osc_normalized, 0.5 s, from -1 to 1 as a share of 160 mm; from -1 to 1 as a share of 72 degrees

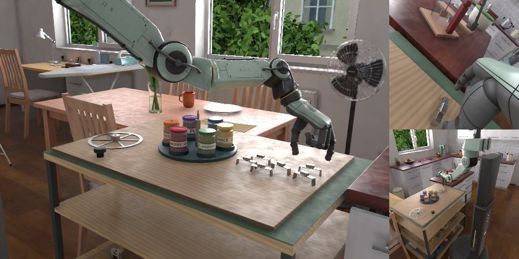R 735 -339 82, 0 0 -100, 25 -97 0, 50, tips 19 9 149, 19 104 150, 8 52 90, -13 48 79. Base. Camera -305 -811 457, 71 65 -27, 67 -74 1

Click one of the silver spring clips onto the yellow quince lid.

[-0.003, 0.000, -0.107, 0.000, 0.000, 0.000, 0.12, 0.000, 0.000, 0.000, 0.000, 0.000, 0.000, 0.000, 0.000, 0.000, 0.000, 0.000, 0.000, 0.000, 0.000, 0.000]
